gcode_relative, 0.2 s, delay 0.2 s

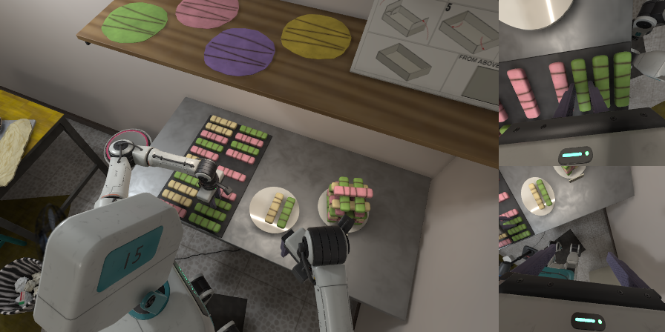R 383 -180 412, 0 0 -100, 0 -100 0, 128. L 377 281 25, 0 0 -100, -88 -48 0, 31. Base. Camera 212 -228 1175, 28 42 -86, 80 -60 -3

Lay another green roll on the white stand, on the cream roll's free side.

T2 G91 G1 X5.0 Y-4.8 Z21.8 A0.0 B0.0 C0.2 S31.0
